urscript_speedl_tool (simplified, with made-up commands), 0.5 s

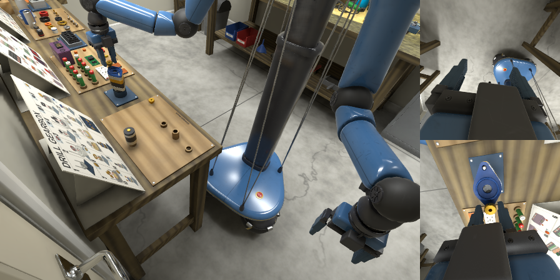R -378 529 869, 0 100 0, -71 0 -71, 33. L 345 560 183, 0 100 0, -79 0 61, 94. Base. Camera 1484, 6 75 66, 100 -7 0

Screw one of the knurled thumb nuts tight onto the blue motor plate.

right: speedl(in_tool([0.000, -0.001, 0.001, 0.00, 0.00, -1.03]), a=5)
right: rq_move(165)
left: speedl(in_tool([0.000, 0.000, 0.000, 0.00, 0.00, 0.00]), a=5)
left: rq_move(0)
set_base([0.000, 0.000, 0.000])
